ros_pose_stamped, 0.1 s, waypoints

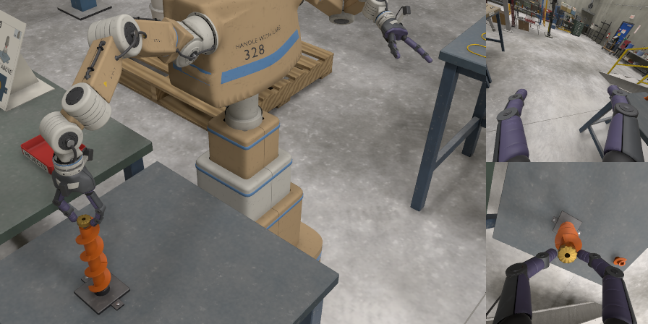R 188 -754 258, 0 0 -100, 90 43 0, 32, tips 0 -24 145, 0 24 146. L 421 294 298, 86 -42 -29, -31 -88 36, 126, tips 0 75 146, 0 -74 147. Base. Camera 1057 -1205 1162, -51 58 -63, 75 66 -1
right_pose: {position: {x: 0.1884, y: -0.7542, z: 0.2575}, orientation: {x: 0.535, y: 0.845, z: 0.001, w: 0.001}}
right_gripper: {position: 0.0317}
right_thumb: {thumb_x: 0.0000, thumb_y: -0.0245, thumb_z: 0.1454}
right_index: {index_x: 0.0000, index_y: 0.0238, index_z: 0.1460}
left_pose: {position: {x: 0.4212, y: 0.2944, z: 0.2984}, orientation: {x: 0.803, y: -0.030, z: 0.543, w: 0.244}}
left_gripper: {position: 0.1261}
left_thumb: {thumb_x: 0.0000, thumb_y: 0.0746, thumb_z: 0.1460}
left_index: {index_x: 0.0000, index_y: -0.0741, index_z: 0.1465}
base: {forward: 0.0000, left: 0.0000, turn_left: 0.000}

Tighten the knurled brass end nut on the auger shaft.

right_pose: {position: {x: 0.1888, y: -0.7545, z: 0.2575}, orientation: {x: 0.086, y: 0.996, z: 0.000, w: 0.001}}
right_gripper: {position: 0.0343}
right_index: {index_x: 0.0000, index_y: 0.0256, index_z: 0.1460}
left_pose: {position: {x: 0.4208, y: 0.2946, z: 0.2984}, orientation: {x: 0.803, y: -0.030, z: 0.543, w: 0.244}}
base: {forward: 0.0001, left: 0.0002, turn_left: -0.001}
